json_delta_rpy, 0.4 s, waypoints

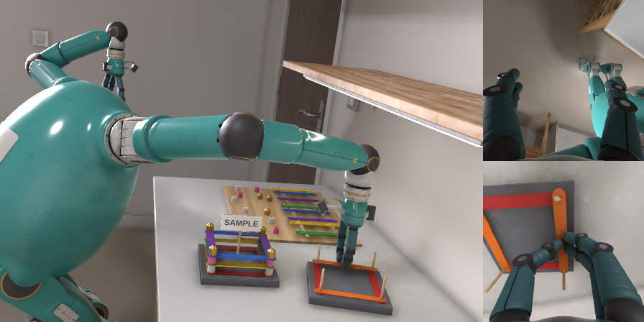R 440 -600 48, -1 0 -100, 64 77 0, 0, tips 0 -10 146, 12 8 147, -12 8 147. L 264 390 236, 0 -1 -100, 0 -100 1, 126, tips 0 75 145, 12 -74 147, -12 -74 147. Base. Camera -433 -1338 537, 58 78 -25, 82 -57 11

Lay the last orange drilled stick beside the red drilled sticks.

{"right": {"position": {"x": 0.2, "y": 0.0, "z": -8.5}, "rotation": {"roll": 0.0, "pitch": -0.1, "yaw": 0.0}, "thumb": {"thumb_x": 0.0, "thumb_y": 11.9, "thumb_z": -6.2}, "index": {"index_x": 0.0, "index_y": -8.5, "index_z": -4.5}, "middle": {"middle_x": 0.0, "middle_y": -8.5, "middle_z": -4.5}}, "left": {"position": {"x": 0.0, "y": 0.3, "z": 0.1}}}
